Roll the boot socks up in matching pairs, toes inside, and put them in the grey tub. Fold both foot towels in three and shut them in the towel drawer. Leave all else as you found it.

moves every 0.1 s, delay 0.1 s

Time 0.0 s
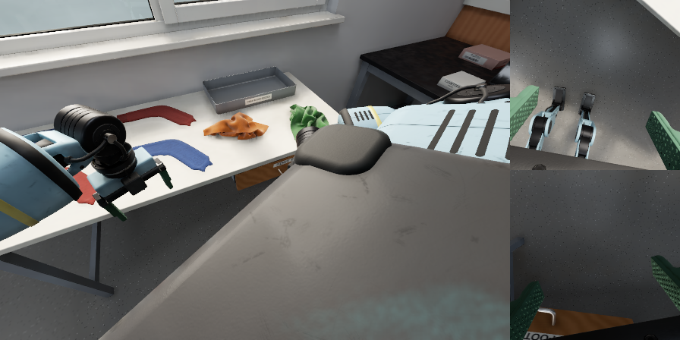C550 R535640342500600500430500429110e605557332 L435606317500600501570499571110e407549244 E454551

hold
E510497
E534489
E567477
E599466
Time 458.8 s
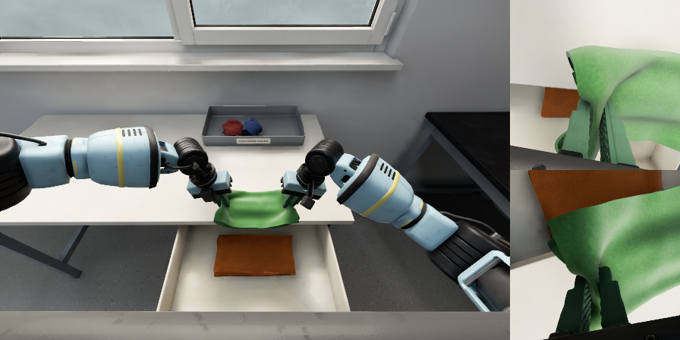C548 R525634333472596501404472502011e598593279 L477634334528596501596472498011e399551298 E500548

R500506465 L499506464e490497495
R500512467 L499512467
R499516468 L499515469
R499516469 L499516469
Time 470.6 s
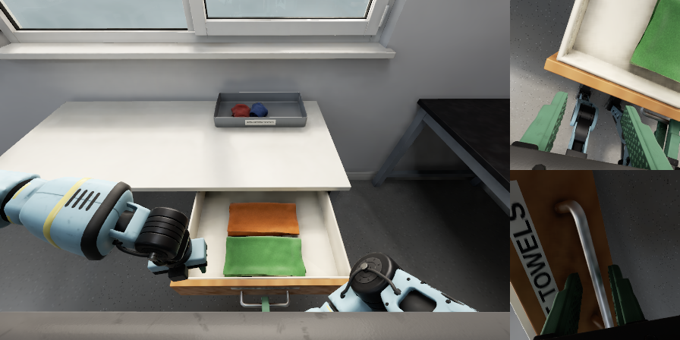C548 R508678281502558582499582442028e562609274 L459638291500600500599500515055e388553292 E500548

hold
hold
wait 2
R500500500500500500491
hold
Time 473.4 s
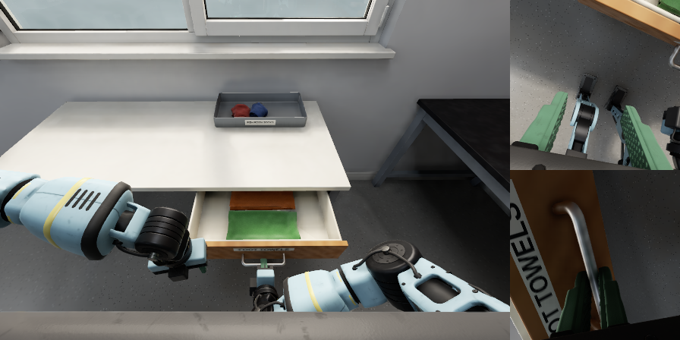C548 R508679314501558582500582442010e569603281 L459638292500600500599500515055e388553292 E500548

R499500540e497491510
R499500539
R499500540
R499500540
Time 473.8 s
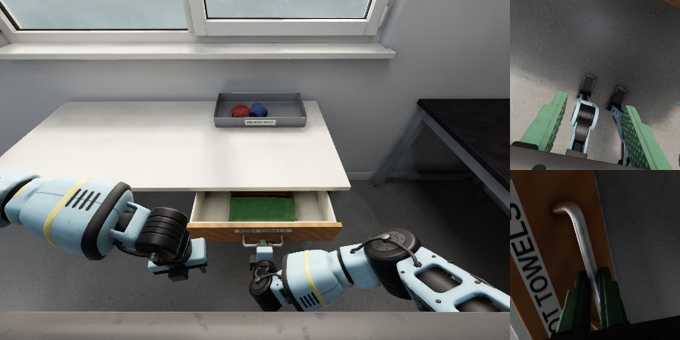C548 R508678328501558582500582442010e568600284 L459638291500600500599500515055e388553292 E500548

R499501540
R499501539e489493507
R499501538e487493507
R499501538e486495504
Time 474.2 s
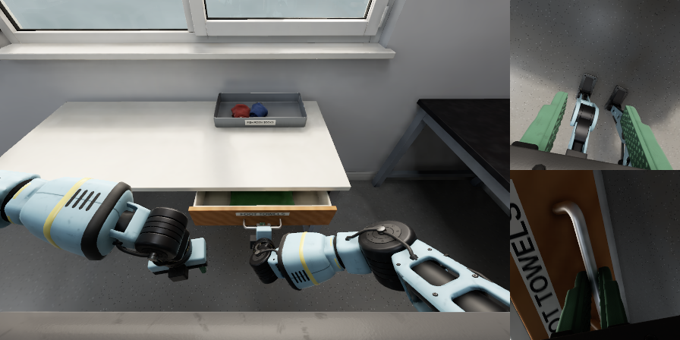C548 R508678347501557582500582443010e564597287 L459638291500600500599500515055e388553292 E500548

R499501536e485497502
R499501532
R499501527
R499501521
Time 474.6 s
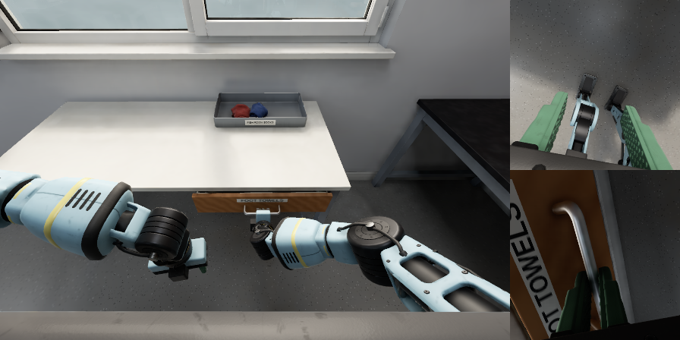C548 R508678359501557582500582443010e559596288 L459638291500600500599500515055e388553292 E500548

R499501513
R499501506
hold
hold
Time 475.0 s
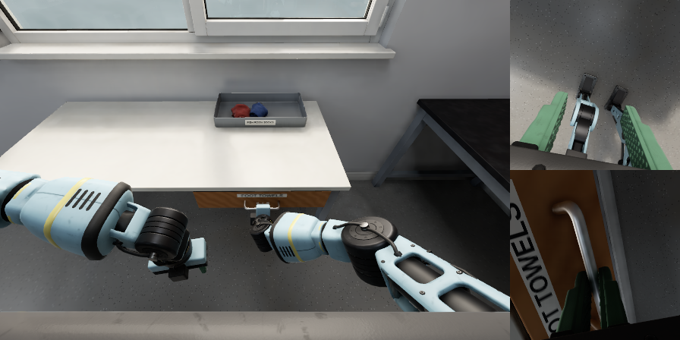C548 R508678364501557582500582443010e556596288 L459638291500600500599500515055e388553292 E500548

R499501504
R499501506
R499501507
R499501509
hold
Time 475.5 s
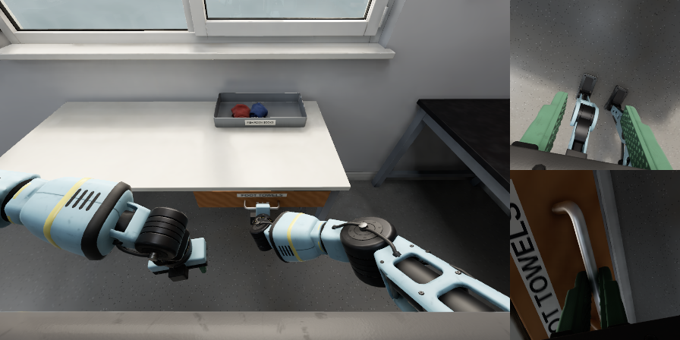C548 R508678365501558582500582442010e555596288 L459638292500600500599500515055e388553293 E500548

R499501509
hold
hold
R500500507501500501510
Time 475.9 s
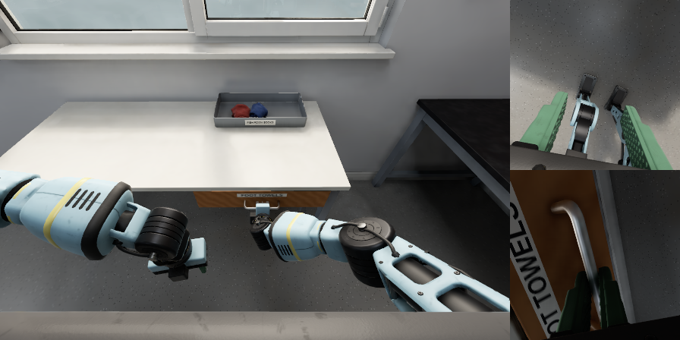C548 R508679365501558581500581442010e555596288 L459638292500600500599500515055e388553292 E500548

R500500505
R500501502
R500501496500500500510
R501500496
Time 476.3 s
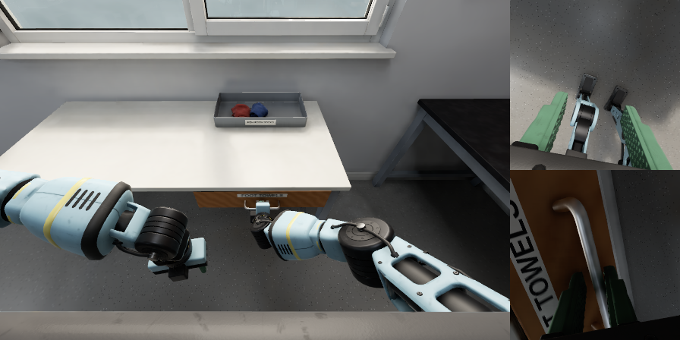C548 R508678365501557582499582443026e555596287 L459638291500600500599500515055e389553292 E500548

R501499496
R500494490
R500488483500500500504
R500485479e519491508
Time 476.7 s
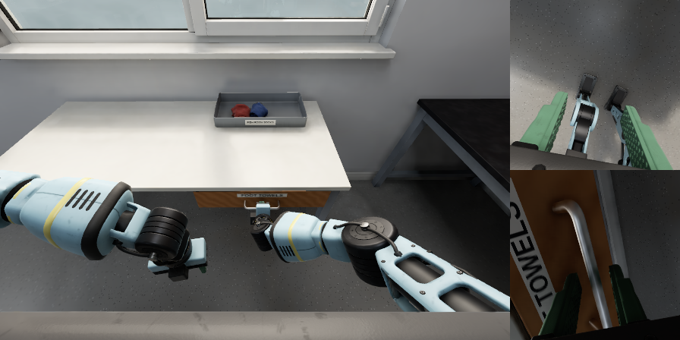C548 R508677362501558582500582442034e560595288 L459638291500600500599500515055e389553292 E500548

R502484478499501500507
R511481473494503501500
R521477468489505501506
R527474466486505501500e541478509
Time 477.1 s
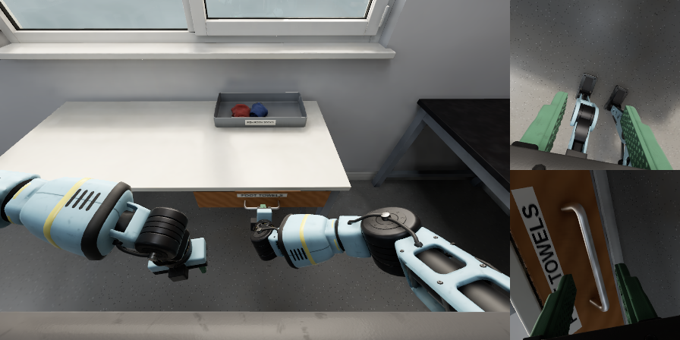C548 R511669351503562578497578438047e573589292 L459638291500600500599500515055e389553292 E500548

R527475465485506501507e538477506
R527475464485506501500e536479503
R526475464485506501506e534480500
R527474464485506501500e533481497
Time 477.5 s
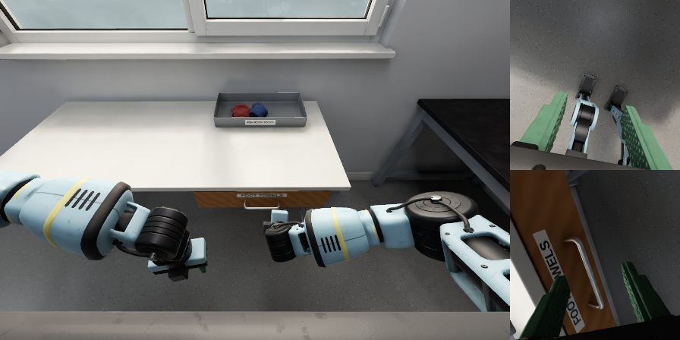C548 R521659337506576565491565425054e585581293 L459638291500600500599500515055e388553292 E500548

R525475466487505501500e530482496
R515486478491503500500
R505496493
hold
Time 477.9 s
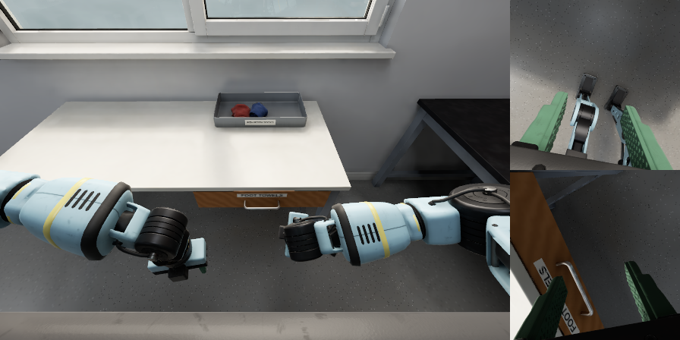C548 R530650323509587549484550415060e597574292 L459638291500600500599500515055e388553292 E500548

R500500501
hold
hold
hold
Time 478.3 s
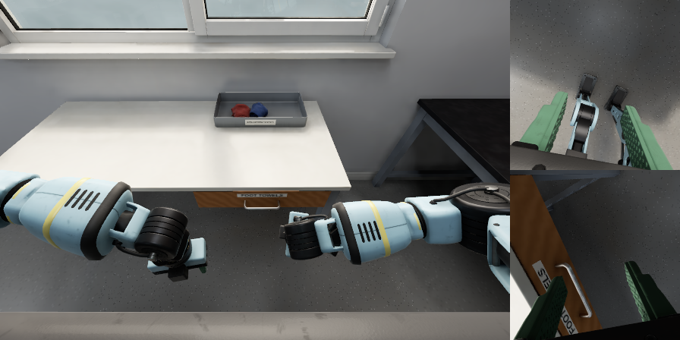C548 R530650323509587549484550415060e597574292 L459638291500600500599500515055e388553292 E500548

hold
hold
hold
hold
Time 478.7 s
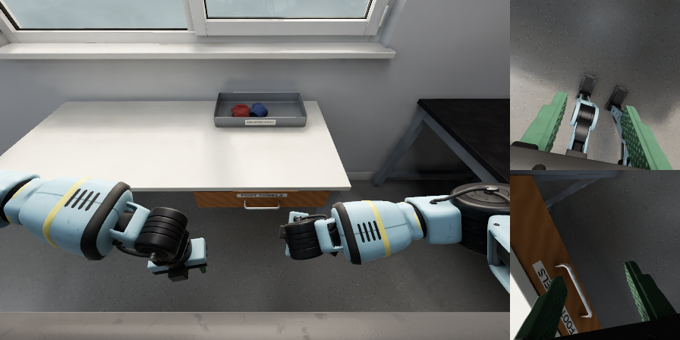C548 R530650323509587549484550415060e597574292 L459638291500600500599500515055e388553292 E500548

hold
hold
hold
hold
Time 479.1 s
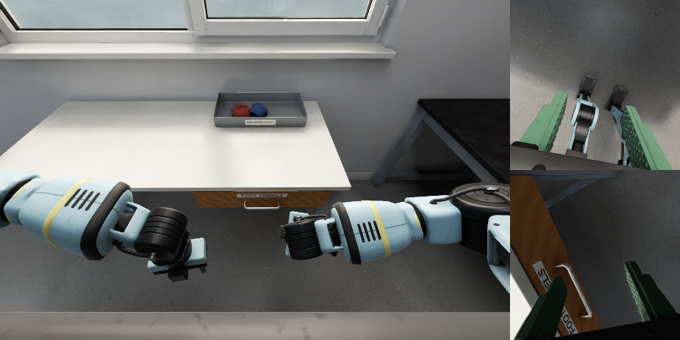C548 R530650323509587549484550415060e597574292 L459638291500600500599500515055e388553292 E500548

done
